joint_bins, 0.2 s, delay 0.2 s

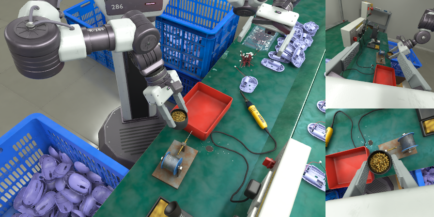R joints 86 9 -99 121 -70 -37 -27, 441 78 129, 39 36 -85, 68 -73 0, 57. L joints -25 43 65 134 -68 28 -110, 366 323 314, 69 -70 -19, -71 -71 2, 104. Torso joints 700. Camera 897 -70 742, -63 14 -77, 20 98 1

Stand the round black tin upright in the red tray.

119 113 125 120 134 123 111 113 128 128 128 128 128 128 128 255 128
